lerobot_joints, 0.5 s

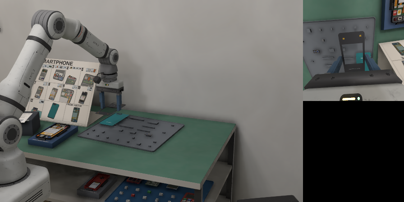R joints 8 34 90 0 55 -7, 640 -85 911, 1 0 -100, 2 100 0, 71. Torso joints 432. Base. Camera -952 -996 1539, 87 39 -31, 41 -91 -1
{"j1.pos": 8.3, "j2.pos": 34.4, "j3.pos": 89.8, "j4.pos": -0.2, "j5.pos": 55.3, "j6.pos": -6.9, "grip.pos": 64, "t1.pos": 432.4, "forward.pos": 0.0, "left.pos": 0.0, "turn_left.pos": 0.0}

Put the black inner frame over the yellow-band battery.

{"j1.pos": 1.0, "j2.pos": 22.4, "j3.pos": 110.4, "j4.pos": 0.3, "j5.pos": 47.3, "j6.pos": -1.4, "grip.pos": 62, "t1.pos": 432.4, "forward.pos": 0.1, "left.pos": 0.0, "turn_left.pos": 0.0}
